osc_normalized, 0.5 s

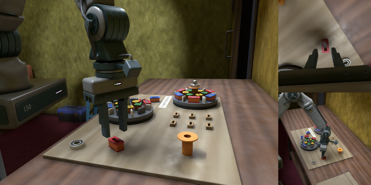R 476 -206 856, -1 1 -100, -71 -70 0, 35. Camera 579 -613 1042, -10 96 -25, 99 9 -5

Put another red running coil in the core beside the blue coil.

[0.006, -0.021, -0.012, -0.003, -0.005, 0.013, 0.37]
